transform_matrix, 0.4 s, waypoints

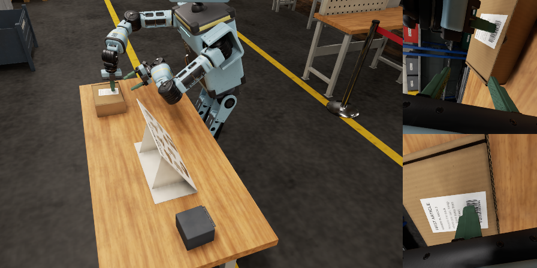R 559 -105 890, 6 0 -100, -100 1 -6, 0. L 470 -10 962, 92 -1 -40, -40 1 -92, 70. Base. Camera 671 1565 1810, -31 -73 -62, -93 37 3
right matrix: -0.010 -0.998 0.065 0.559 -1.000 0.010 -0.003 -0.105 0.002 -0.065 -0.998 0.890; gripper: 0.000
left matrix: -0.012 -0.402 0.916 0.470 -1.000 0.007 -0.010 -0.010 -0.003 -0.916 -0.402 0.962; gripper: 0.070
base: 0.000 0.000 0.000

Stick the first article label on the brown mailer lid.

right matrix: -0.010 -0.998 0.060 0.556 -1.000 0.010 -0.008 -0.128 0.007 -0.060 -0.998 0.948; gripper: 0.041
left matrix: -0.008 -0.404 0.915 0.470 -1.000 0.006 -0.006 -0.007 -0.003 -0.915 -0.404 0.965
